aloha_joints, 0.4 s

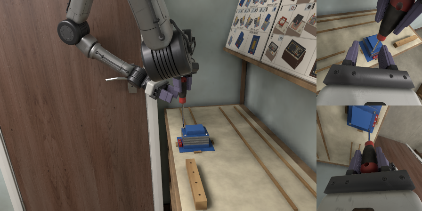R joints 18 -8 -72 83 14 -96 141, 266 157 235, 0 0 -100, -93 -37 0, 33. L joints -36 25 -14 97 -43 20 48, 238 217 187, 75 -55 -36, -59 -81 0, 49. Torso joints 691. Base. Camera 70 -701 489, 11 93 -34, 99 -14 -5
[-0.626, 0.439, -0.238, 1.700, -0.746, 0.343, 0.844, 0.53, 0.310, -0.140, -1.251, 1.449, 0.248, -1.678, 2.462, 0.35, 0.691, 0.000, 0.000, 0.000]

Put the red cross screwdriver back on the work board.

[-0.625, 0.440, -0.239, 1.701, -0.746, 0.342, 0.845, 0.53, 0.361, -0.118, -1.256, 1.514, 0.363, -1.685, 2.325, 0.00, 0.691, 0.000, 0.000, 0.000]
